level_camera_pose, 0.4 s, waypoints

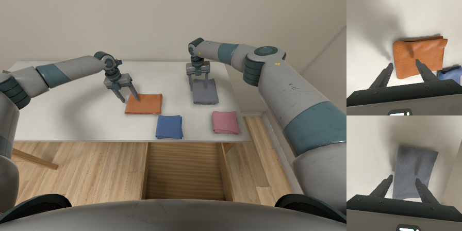R 164 611 648, 18 98 -1, 98 -18 -6, 80. L -255 612 540, 19 98 0, 98 -19 0, 80. Base. Head 0 55. Camera 1487, 0 82 57, 100 0 0
R541653412518598499598482494080 L436653385519598500598481500080 B500500500 E500500

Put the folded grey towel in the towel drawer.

R542662412519598499598481494080 L437661385518598499598482497080
